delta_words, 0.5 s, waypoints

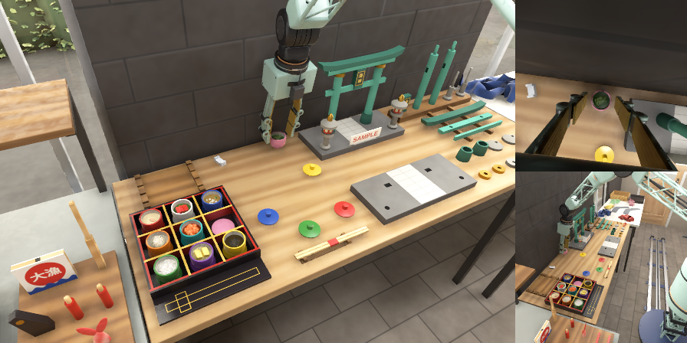R 72 612 889, -7 99 15, 90 0 44, 72. Base. Camera 1468, 1 66 75, 100 -1 0

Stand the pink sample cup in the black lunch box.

R right 0 tipaway 0 close 25 B500500500
